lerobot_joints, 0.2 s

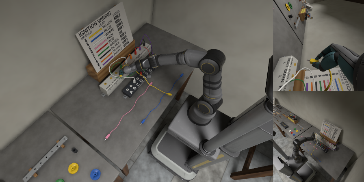R joints 9 14 10 114 -78 -38 22, 566 120 1081, 64 13 -75, 31 85 42, 1, tips 13 29 104, 14 48 105, 6 38 53. Torso joints 579. Base. Camera 136 560 1873, 31 -43 -85, -81 -59 1
{"j1.pos": 9.3, "j2.pos": 13.5, "j3.pos": 9.8, "j4.pos": 114.0, "j5.pos": -77.7, "j6.pos": -38.0, "j7.pos": 22.3, "grip.pos": 2, "thumb_x.pos": 13.2, "thumb_y.pos": 28.6, "thumb_z.pos": 103.6, "index_x.pos": 14.1, "index_y.pos": 47.8, "index_z.pos": 105.1, "middle_x.pos": 5.7, "middle_y.pos": 37.5, "middle_z.pos": 53.1, "t1.pos": 579.3, "forward.pos": 0.0, "left.pos": 0.0, "turn_left.pos": 0.0}

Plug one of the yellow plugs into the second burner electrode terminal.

{"j1.pos": 7.8, "j2.pos": 18.1, "j3.pos": 7.9, "j4.pos": 104.6, "j5.pos": -92.3, "j6.pos": -32.6, "j7.pos": 28.0, "grip.pos": 1, "thumb_x.pos": 15.6, "thumb_y.pos": 50.1, "thumb_z.pos": 94.4, "index_x.pos": 17.4, "index_y.pos": 26.0, "index_z.pos": 94.2, "middle_x.pos": 5.7, "middle_y.pos": 37.6, "middle_z.pos": 53.1, "t1.pos": 579.3, "forward.pos": -0.1, "left.pos": -0.2, "turn_left.pos": 0.0}
